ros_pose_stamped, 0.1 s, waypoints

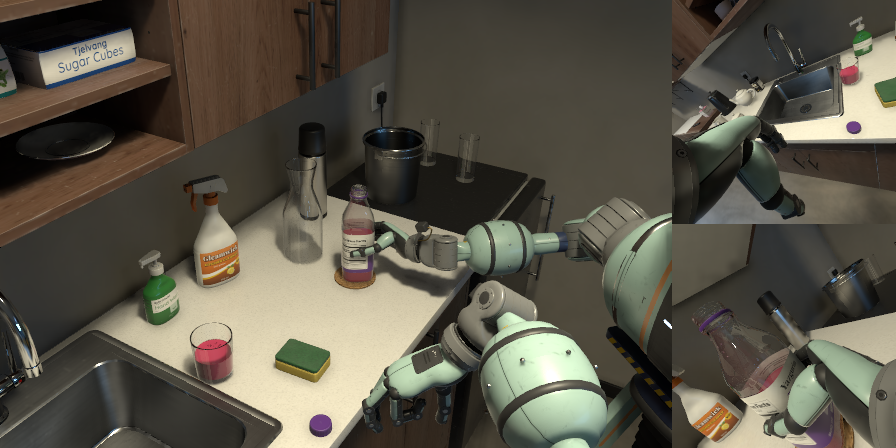R 404 -660 95, 95 -17 -27, -17 -98 4, 65, tips 16 5 124, 20 85 125, 3 85 126, -13 85 122. L 492 -24 208, 0 0 -100, -99 14 0, 75, tips 15 -1 124, 23 -92 126, 6 -92 125, -10 -40 66. Camera 741 582 899, -20 -84 -51, -97 23 0
right_pose: {position: {x: 0.4043, y: -0.6604, z: 0.0946}, orientation: {x: 0.795, y: -0.057, z: 0.600, w: 0.066}}
right_gripper: {position: 0.0645}
right_thumb: {thumb_x: 0.0159, thumb_y: 0.0050, thumb_z: 0.1242}
right_index: {index_x: 0.0197, index_y: 0.0845, index_z: 0.1253}
right_middle: {middle_x: 0.0032, middle_y: 0.0847, middle_z: 0.1261}
right_ring: {ring_x: -0.0129, ring_y: 0.0851, ring_z: 0.1218}
left_pose: {position: {x: 0.4924, y: -0.0244, z: 0.2080}, orientation: {x: -0.656, y: 0.755, z: -0.001, w: 0.000}}
left_gripper: {position: 0.0755}
left_thumb: {thumb_x: 0.0147, thumb_y: -0.0013, thumb_z: 0.1242}
left_index: {index_x: 0.0234, index_y: -0.0918, index_z: 0.1256}
left_middle: {middle_x: 0.0063, middle_y: -0.0917, middle_z: 0.1253}
left_ring: {ring_x: -0.0099, ring_y: -0.0403, ring_z: 0.0659}

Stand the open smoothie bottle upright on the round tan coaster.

right_pose: {position: {x: 0.4019, y: -0.6603, z: 0.0917}, orientation: {x: 0.796, y: -0.058, z: 0.599, w: 0.066}}
right_gripper: {position: 0.0500}
right_thumb: {thumb_x: 0.0202, thumb_y: 0.0588, thumb_z: 0.1091}
right_index: {index_x: 0.0200, index_y: 0.0528, index_z: 0.1192}
right_middle: {middle_x: 0.0043, middle_y: 0.0662, middle_z: 0.1223}
right_ring: {ring_x: -0.0124, ring_y: 0.0799, ring_z: 0.1216}
left_pose: {position: {x: 0.4906, y: -0.0238, z: 0.2091}, orientation: {x: -0.655, y: 0.756, z: -0.002, w: 0.001}}
left_gripper: {position: 0.0756}
left_thumb: {thumb_x: 0.0148, thumb_y: -0.0011, thumb_z: 0.1243}
left_index: {index_x: 0.0234, index_y: -0.0920, index_z: 0.1256}
left_middle: {middle_x: 0.0062, middle_y: -0.0913, middle_z: 0.1252}
left_ring: {ring_x: -0.0099, ring_y: -0.0403, ring_z: 0.0660}
